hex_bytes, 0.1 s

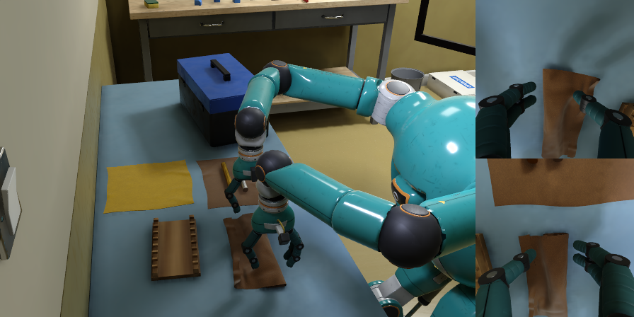R 31 736 1013, 2 100 1, 98 -2 19, 57, tips 0 -38 146, 12 36 147, -12 36 147. L 71 734 810, 1 100 0, -98 1 -19, 57, tips 0 38 146, 12 -37 147, -12 -37 147. Base. Camera 788, 0 51 86, 100 0 0

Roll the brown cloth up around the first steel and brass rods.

8008008008008008008BF8008008008008008008008008007FE80180F8008008008B2800800800800800800800800800800800800
